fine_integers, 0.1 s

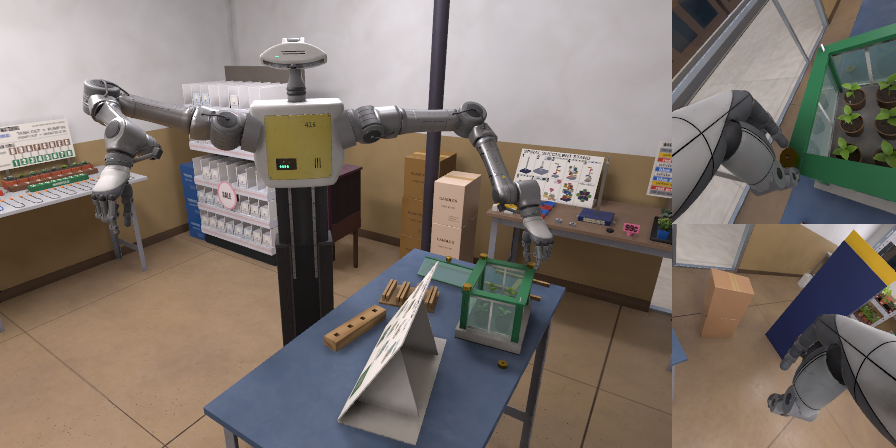R 520 -452 441, 0 0 -100, 98 -21 0, 21, tips 14 24 134, 17 77 136, 7 47 80, -11 43 71. L 370 729 184, 0 0 -100, -99 -12 0, 18, tips 15 -27 134, 16 -75 136, 7 -47 80, -11 -44 71. Base. Camera 1614 0 851, -93 7 -37, 9 100 -2
52048,-45226,44077,24403,19709,19,2129,1427,2442,13408,1679,7700,13551,685,4681,8028,-1070,4340,7135,36955,72914,18390,23450,-20842,31,1791,1466,-2683,13413,1633,-7472,13551,658,-4717,8024,-1098,-4356,7094,0,0,0

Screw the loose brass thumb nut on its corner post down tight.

52103,-45255,44040,24402,19707,2,2113,1387,2409,13413,1643,7732,13545,672,4690,8013,-1072,4340,7144,36946,72903,18321,23447,-20853,14,1743,1529,-2836,13415,1625,-7236,13546,647,-4738,8056,-1096,-4356,7104,7,2,-2
